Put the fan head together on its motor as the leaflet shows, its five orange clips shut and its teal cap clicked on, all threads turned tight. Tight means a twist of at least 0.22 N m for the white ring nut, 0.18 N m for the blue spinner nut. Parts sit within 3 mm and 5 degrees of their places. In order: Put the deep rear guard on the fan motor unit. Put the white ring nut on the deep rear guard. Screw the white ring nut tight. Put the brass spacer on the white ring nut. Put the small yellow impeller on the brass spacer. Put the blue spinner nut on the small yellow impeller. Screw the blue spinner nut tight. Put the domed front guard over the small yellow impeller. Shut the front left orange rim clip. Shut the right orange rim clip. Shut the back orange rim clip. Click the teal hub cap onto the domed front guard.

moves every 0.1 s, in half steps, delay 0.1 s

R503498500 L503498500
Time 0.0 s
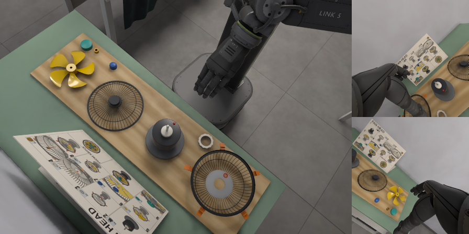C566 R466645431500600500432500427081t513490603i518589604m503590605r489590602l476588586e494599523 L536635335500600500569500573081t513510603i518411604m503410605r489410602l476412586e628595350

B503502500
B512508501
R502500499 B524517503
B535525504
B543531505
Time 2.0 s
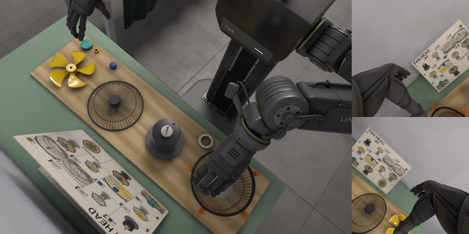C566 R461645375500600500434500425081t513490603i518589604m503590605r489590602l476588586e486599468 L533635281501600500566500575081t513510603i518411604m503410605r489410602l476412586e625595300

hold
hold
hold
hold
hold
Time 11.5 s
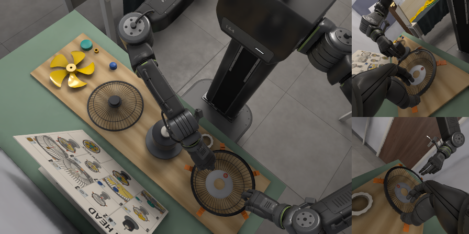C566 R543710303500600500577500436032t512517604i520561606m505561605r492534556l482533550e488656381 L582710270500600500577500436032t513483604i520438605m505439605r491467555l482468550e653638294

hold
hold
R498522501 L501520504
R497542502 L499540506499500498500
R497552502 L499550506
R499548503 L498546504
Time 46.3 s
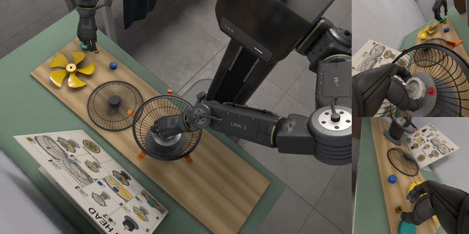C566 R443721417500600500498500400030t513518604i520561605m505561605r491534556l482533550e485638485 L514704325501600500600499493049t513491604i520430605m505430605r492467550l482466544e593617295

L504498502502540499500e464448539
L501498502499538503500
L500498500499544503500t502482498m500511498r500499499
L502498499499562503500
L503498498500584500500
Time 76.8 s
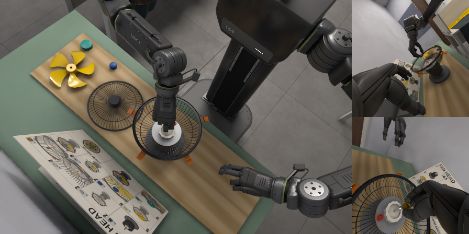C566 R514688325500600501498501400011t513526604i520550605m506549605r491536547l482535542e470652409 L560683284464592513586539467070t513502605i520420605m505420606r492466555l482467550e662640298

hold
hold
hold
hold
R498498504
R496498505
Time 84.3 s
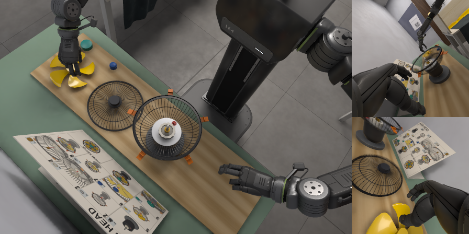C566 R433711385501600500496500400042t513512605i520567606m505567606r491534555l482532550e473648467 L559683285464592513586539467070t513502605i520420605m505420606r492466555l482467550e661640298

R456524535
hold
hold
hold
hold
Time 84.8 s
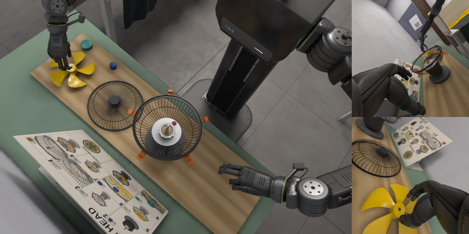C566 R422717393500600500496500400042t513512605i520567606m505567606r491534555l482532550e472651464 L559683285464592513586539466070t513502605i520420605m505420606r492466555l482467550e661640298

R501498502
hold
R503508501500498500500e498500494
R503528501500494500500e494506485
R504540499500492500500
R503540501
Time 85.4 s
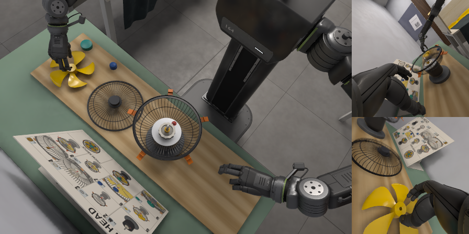C566 R423719393500600500498500400042t513512605i520567606m505567606r491534555l482532550e472651464 L559683285464592513586539467070t513502605i520420605m505420606r492466555l482467550e661639298

R503534501
R503530501
R503522501
hold
R501506502
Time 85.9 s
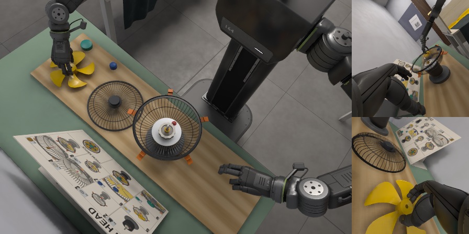C566 R423726393501600500500500400042t513512605i520567606m505567606r491534555l482532550e472653461 L559683285464592513586539466070t513502605i520420605m505420606r492466555l482467550e661640298

hold
Rt500506500i500495500m500494500
hold
Rt500506500i500494500m500494500
Rt500505500i500494500m500494500
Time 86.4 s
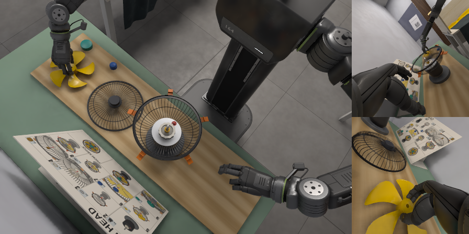C566 R423726393500600500500500400033t513516605i520563606m505562606r491534555l482532550e472654461 L559683285464592513586539467070t513502605i520420605m505420606r492466555l482467550e661640298

Rt500500499i500493500m500499500
Rt500504499i499497499m500498499
Rt501511498i499496499m500496498r500500498l500501499
Rt501517496i499495498m500493497l500500498
Rt502517496i499494498r500500497l501500498
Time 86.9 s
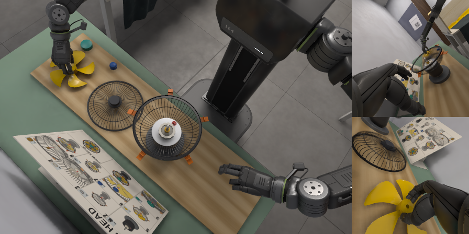C566 R423726393500600500500500400030t513517604i520560606m505560605r491534554l482533549e472654461 L559683285464592513586539466070t513502605i520420605m505420606r492466555l482467550e661640298

Ri499492498m500492498l501500498
Rt501515497r500500498l501500498
Rr500500498l500500498
Rr500500498l500500498
hold
Rt501516496r500500498l500500498
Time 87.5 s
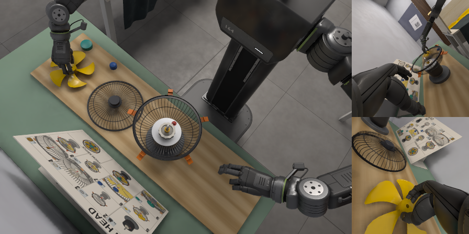C566 R423726393500600500500500400029t513518604i520560605m505559605r492534550l482533545e472654461 L559683285464592513586539466070t513502605i520420605m505420606r492466555l482467550e661640298

hold
hold
Rr500501498l500501499
hold
R504498499
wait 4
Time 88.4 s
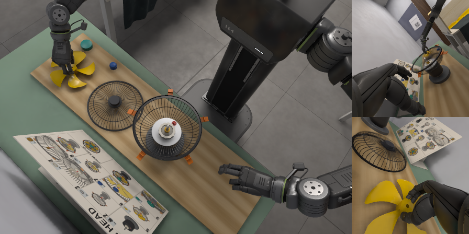C566 R423726393500600500500500400029t513518604i520560605m505559605r492535548l482534543e472654461 L559683285464592513586539466070t513502605i520420605m505420606r492466555l482467550e661640298

R501468502
R506438498
R525410483
R550400463
R575400446
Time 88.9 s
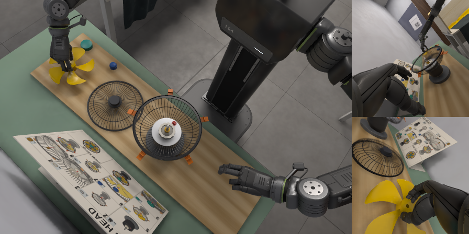C566 R425718391500600500500500400029t513518604i520560605m505559605r492535548l482534543e472651463 L559683285464592513586539466070t513502605i520420605m505420606r492466555l482467550e661640298

R590406433
R598412428498498501500
R602416425
R603418424
R606418425
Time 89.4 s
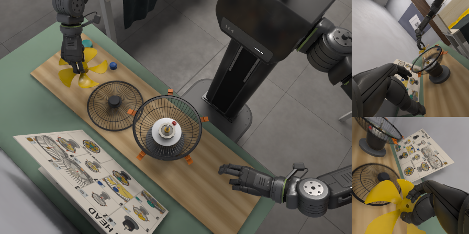C566 R442700378499600500500500400029t513518604i520560605m505559605r492535548l482534543e473645467 L559683285464592513586539467070t513502605i520420605m505420606r492466555l482467550e661640298

R605418423
R607420422e479488456
R608430421
R611440419
R616458415
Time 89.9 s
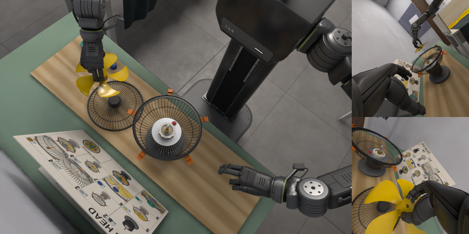C566 R462685363499600500501500400029t513518604i520560605m505559605r492535548l482534543e470644462 L559683285464592513586539466070t513502605i520420605m505420606r492466555l482467550e661640298

R620474413
R621488412
R621494412
R622496413
R624498412e495508372
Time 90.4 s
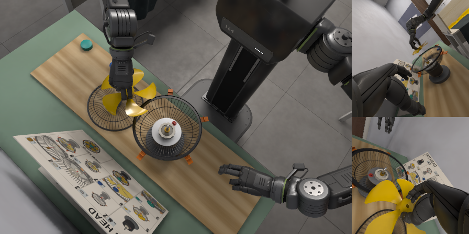C566 R485681346499600500501500400029t513518604i520560605m505559605r492535548l482534543e466645444 L559683285464592513586539466070t513502605i520420605m505420606r492466555l482467550e661640298

R624498412
R620500413t500516496r500501499l500501499
R610510420
R594518433
R565518457
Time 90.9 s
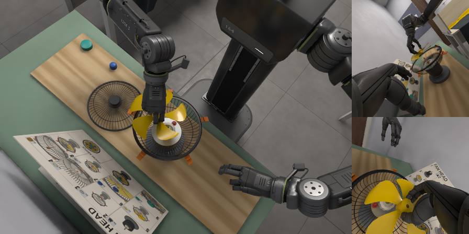C566 R508682329499600500501500400029t512518604i520560605m505560606r492536547l482535543e467647418 L560683284464592513586539467070t513502605i520420605m505420606r492466555l482467550e661639298

hold
R514504495
hold
hold
hold
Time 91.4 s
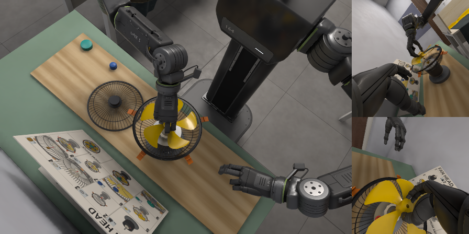C566 R514684325499600500501500400029t512518604i520560605m505560606r492536547l482535543e469649409 L560683285464592513586539466070t513502605i520420605m505420606r492466555l482467550e661639298

hold
hold
R498500504
R496500505
hold
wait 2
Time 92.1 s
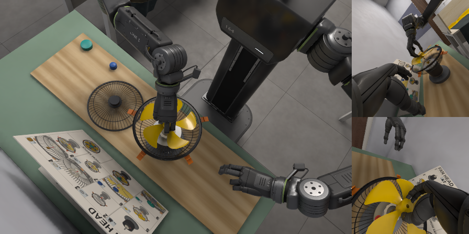C566 R514684325499600500501500400029t512518604i520560605m505560606r492536547l482535543e469649409 L560683285464592513586539467070t513502605i520420605m505420606r492466555l482467550e661639298

hold
R502502503
R502506503
R502508503
R502510503
R499508503
R499508503t502515496m500492497
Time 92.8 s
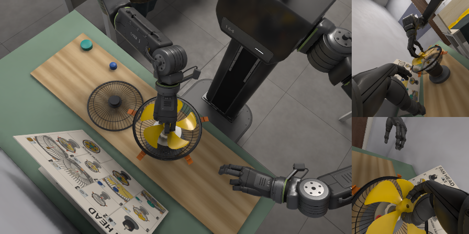C566 R514685325499600500501500400029t512518604i520560605m505560606r492536547l482535543e469650409 L560683285464592513586539467070t513502605i520420605m505420606r492466555l482467550e661639298

R499508503
R499510503
hold
hold
hold
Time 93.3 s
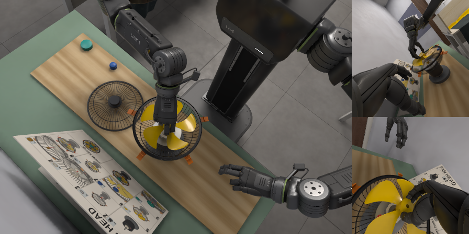C566 R514687325499600500501500400029t513518604i520560605m505559605r492536547l482535543e469651410 L560683284464592513586539467070t513502605i520420605m505420606r492466555l482467550e661639298

hold
R501512504
R501524504
R499534503
R499536503e503512501
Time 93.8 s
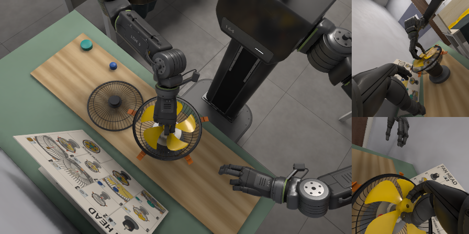C566 R514690325499600500501500400029t513518604i520560605m505559605r492536547l482535543e469652410 L560683284464592513586539467070t513502605i520420605m505420606r492466555l482467550e661639298

R499530503
R501522504
R501512504
hold
hold
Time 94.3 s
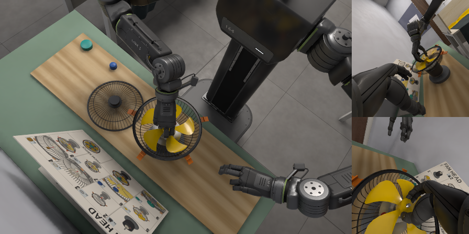C566 R514695325499600500501500400029t513518604i521560605m505560605r492536547l482535543e470654410 L560683284464592513586539467070t513502605i520420605m505420606r492466555l482467550e661639298

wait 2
Rt500508499i499496500m500496499
Rt500499500i500499500m500499500
Ri500501500m500501500
Rt500498500i500502500m500501500
Rt500498500i500502500m500502500
Rt500497500i500503500m500503500
Rt500496500i500504500m500506500r500500502l500500502
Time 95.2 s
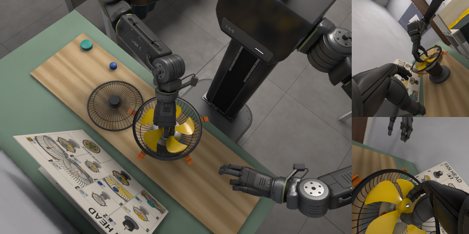C566 R514695325499600500501500400034t513516604i521563606m505562606r492536547l482535543e470654410 L560683285464592513586539467070t513502605i520420605m505420606r492466555l482467550e661639298

Rm500504500r500499503l500499503
Ri499502500r500499506l501498505
Rr500499505l500499503
Rl500500502
Rl500500501
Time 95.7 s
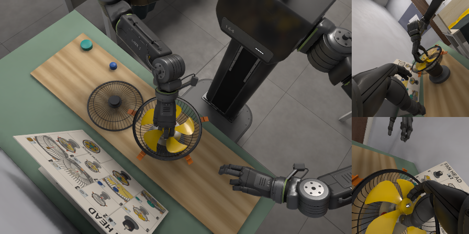C566 R514695325499600500501500400042t513512604i520566606m505567606r492534553l482533547e470654410 L560683285464592513586539467070t513502605i520420605m505420606r492466555l482467550e661639298

R499498503r500500502l501500501
Rl500500501
R495478511502500499500l500500501
R485444525502496499500l500500501
R466428553502490499500l500500501
R443442583500484500500
R425468610499480498500l501500501
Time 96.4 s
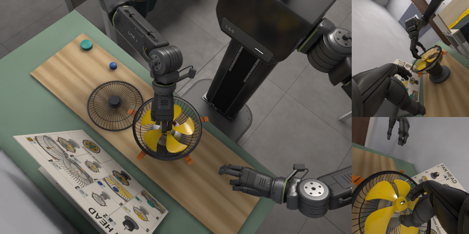C566 R511688329500600500503500400042t513512604i520566606m505567606r492534555l482533549e468651413 L560683284464592513586539467070t513502605i520420605m505420606r492466555l482467550e661639298

R414488625499476498500
R411500632502476499500
R411510632502474499500
R414524629502474499500
R416540625500474500500
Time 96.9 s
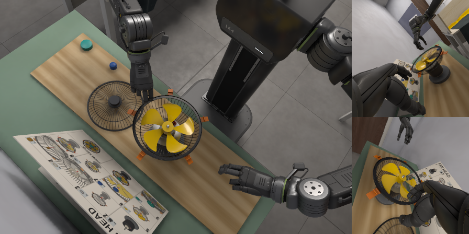C566 R495686352500600500519500402042t513512604i520566606m505567606r492534555l482533550e466647443 L559683285464592513586539467070t513502605i520420605m505420606r492466555l482467550e661639298

R419558622500474500500
R421572618500474500500
R423582614501476502500
R425588610501476502500
R427590609501476502500
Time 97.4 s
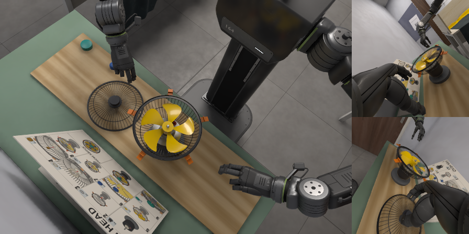C566 R479698375500600500536500407042t513512604i520566606m505567606r492534555l483533550e473645467 L559683285464592513586539467070t513502605i520420605m505420606r492466555l482467550e661639298

R428590608501474502500
R428590608501474502500
R428590608501474502500
R441576591500480500500
R461550560500486500500
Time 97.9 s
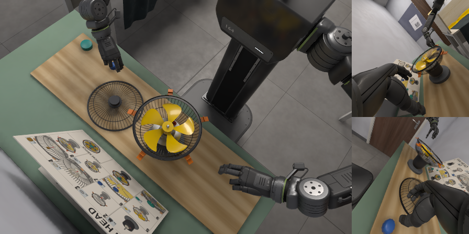C566 R465716395501600500551500414042t513512604i520566606m505567606r492534555l483533550e478643476 L559683285464592513586539467070t513502605i520420605m505420606r492466555l482467550e661639298

hold
hold
hold
R501498502501500502500
hold
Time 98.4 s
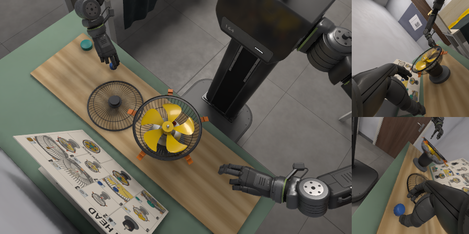C566 R461721400501600500554500416042t513512604i520566606m505567606r492534555l483533550e478644476 L559683285464592513586539467070t513502605i520420605m505420606r492466555l482467550e661639298

R501498502
R503510501
R503528501
R503540498
R502540499
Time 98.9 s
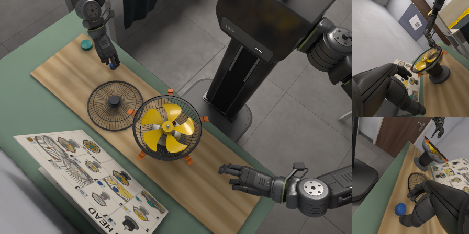C566 R461723400500600501554500416042t513512604i520566606m505567606r492534555l483533550e478644476 L559683285464592513586539466070t513502605i520420605m505420606r492466555l482467550e661639298

R502534499
R501530502
R501522502
R501514502
hold
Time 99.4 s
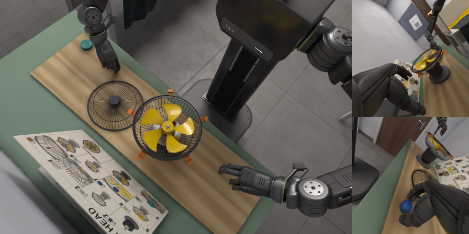C566 R461730400500600500554500416042t513512604i520566606m505567606r492534555l483533550e477647473 L559683285464592513586539466070t513502605i520420605m505420606r492466555l482467550e661639298

hold
Rt500505500i500495500m500494500
hold
Rt500505500i500494500m500494500
Rt500504500i500494500m500494500
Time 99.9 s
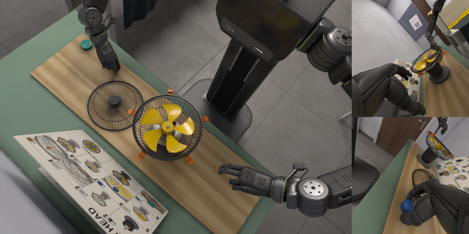C566 R461730400500600500554500416034t513516604i520562606m505562606r492534555l483533550e477648473 L559683285464592513586539467070t513502605i520420605m505420606r492466555l482467550e661639298

Rt500504500i500494500m500494500
R501500502t500504500i500494500m500494500
Rt500501500i500494499m500494499
Rt500504499i500497499m500497499
Rt501513497i499494498m500495497r500500499l500500499
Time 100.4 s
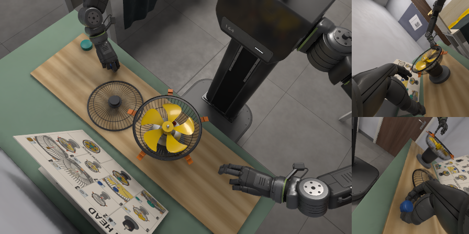C566 R461730400500600500554500416025t513517605i520555606m505555606r492534555l483533550e477648473 L559683285464592513586539466070t513502605i520420605m505420606r492466555l482467550e661639298

Rt502523493i499492497m499492496r500500497l500500498
Rt502524493i499490497m499490496
Ri498489497l500500498
Rm500489496r500500498l500500498
Rr500500498
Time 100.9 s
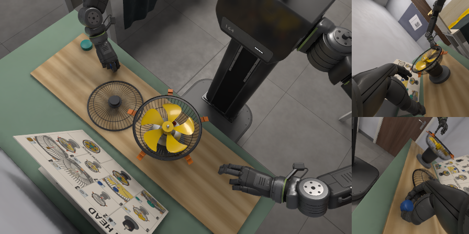C566 R461730400500600500554500416022t513520604i520555605m504555605r492534552l482533547e477648473 L559683285464592513586539466070t513502605i520420605m505420606r492466555l482467550e661639298

Rr500500498l501501498
hold
Rt501522493r500500498l500501498
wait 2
Rr500501498l500501498
hold
R502498499
R503498498
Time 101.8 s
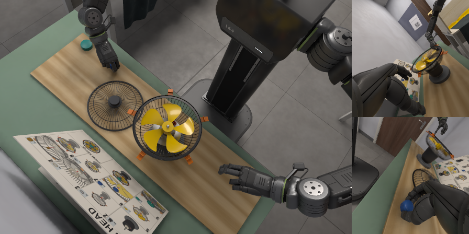C566 R461730400500600500554500416022t513520604i519555605m505555605r492535548l482535543e477648473 L559683285464592513586539467070t513502605i520420605m505420606r492466555l482467550e661639298

Rr499501499
hold
hold
R501500502
hold
R501494502
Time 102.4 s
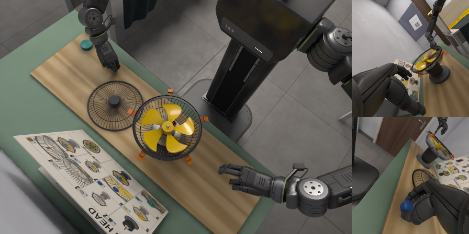C566 R461730400500600500554500416022t513520604i519555605m505555605r491536547l482535542e476648473 L559683285464592513586539466070t513502605i520420605m505420606r492466555l482467550e661639298

R501468502498500501500
R505438497498498501500
R519412478498488501500
R536400451498478501500
R554400427500466500500
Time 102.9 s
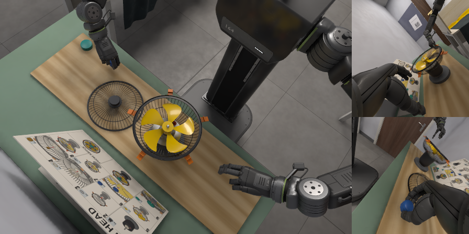C566 R462721398500600500557500418022t513520604i519555605m505555605r491536547l482535542e477645475 L559683285464592513586539466070t513502605i520420605m505420606r492466555l482467550e661639298

R564406410500460500500e469506448
R570410401500456500500
R571414398500454500500
R573414399500454500500
R575414397500452500500
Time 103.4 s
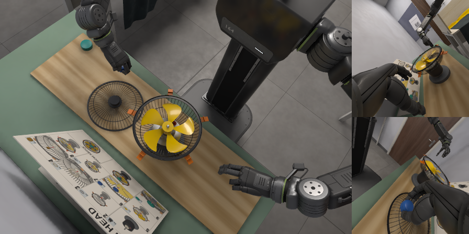C566 R475704380499600500577500436022t513520604i519555605m505555605r491536547l482535542e472646466 L559683285464592513586539466070t513502605i520420605m505420606r492466555l482467550e661640298

R577416396500452500500
R577422393499452498500e468490362
R581434388499452498500e475468350
R583450385499454498500e484450343
R588468381500454500500e498442334
